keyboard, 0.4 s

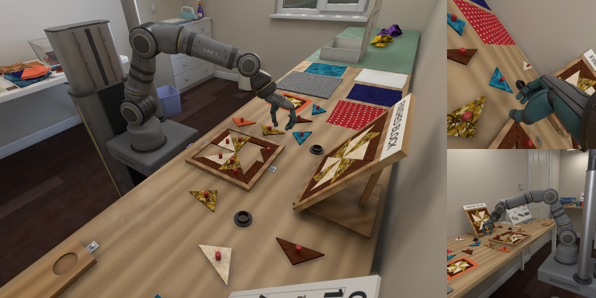R 170 393 636, 2 100 -2, 92 -2 -40, 23, tips 13 22 104, 18 57 105, 3 58 106. Base. Camera 462, -3 60 80, 100 5 0

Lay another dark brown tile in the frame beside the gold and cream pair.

> d54 f5 w77 q4 j1
